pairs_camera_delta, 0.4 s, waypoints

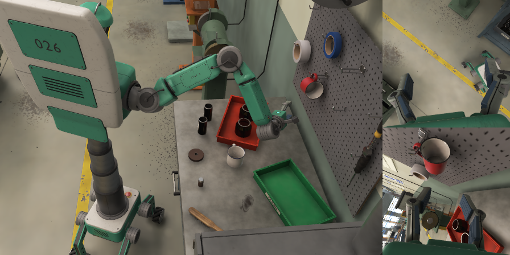R 442 -80 1689, 58 -44 68, 15 88 44, 56. L -676 -410 2014, 24 39 89, 81 42 -40, 116. Base. Camera 1494, 2 -70 -71

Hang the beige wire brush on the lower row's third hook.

R: position x=-94 y=+104 z=-17 rotation rx=-15.4 ry=-1.0 rz=+12.0 grip=-1 | base forward=+0 left=+0 turn_left=+0.0
